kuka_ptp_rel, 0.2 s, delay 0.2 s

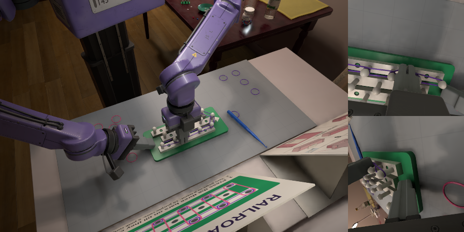R joints 72 68 70 109 -38 -27 -164, 444 -158 32, 20 76 -62, -15 -60 -78, 0. L joints 84 2 74 75 -75 -81 84, 502 -77 54, 12 -4 -99, -25 -97 1, 2. Torso joints 821. Base. Camera 760 -313 612, -48 38 -79, 64 77 -1

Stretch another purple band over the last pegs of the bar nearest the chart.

R: PTP_REL {A1 -0.10, A2 -0.02, A3 0.01, A4 0.00, A5 -0.03, A6 0.11, A7 -0.11}
R: GRIP(0.3)
L: PTP_REL {A1 -1.26, A2 -2.21, A3 0.73, A4 -3.59, A5 -0.32, A6 -0.39, A7 -1.10}
L: GRIP(3.2)
SET_torso({t1 0.8})
